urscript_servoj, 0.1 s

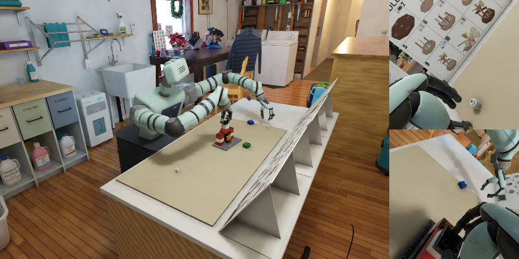R joints 108 41 -53 92 127 -95 25, 528 38 927, -7 -8 -99, 16 98 -9, 17, tips 14 16 91, 15 56 92, 5 37 55. L joints 113 91 -89 96 106 -60 41, 649 356 873, 0 0 -100, -99 14 0, 30, tips 13 -18 105, 20 -61 105, 5 -61 106. Torso joints 82. Base. Camera 1092 -1085 1459, -52 75 -41, 83 56 -2
servoj([1.8907, 0.7184, -0.9228, 1.6099, 2.2241, -1.6523, 0.4368]) # right
rq_move(200) # right
set_thumb([0.014, 0.016, 0.091]) # right
set_index([0.015, 0.056, 0.092]) # right
set_middle([0.005, 0.037, 0.055]) # right
servoj([1.9809, 1.5951, -1.5615, 1.6672, 1.8579, -1.0431, 0.7238]) # left
rq_move(159) # left
set_thumb([0.013, -0.018, 0.105]) # left
set_index([0.020, -0.061, 0.105]) # left
set_middle([0.005, -0.061, 0.106]) # left
set_torso([0.082])
set_base([0.000, 0.000, 0.0000])

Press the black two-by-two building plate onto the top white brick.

servoj([1.8981, 0.7044, -0.9353, 1.5628, 2.2857, -1.6784, 0.4367]) # right
rq_move(246) # right
set_thumb([0.013, 0.018, 0.090]) # right
set_index([0.015, 0.052, 0.090]) # right
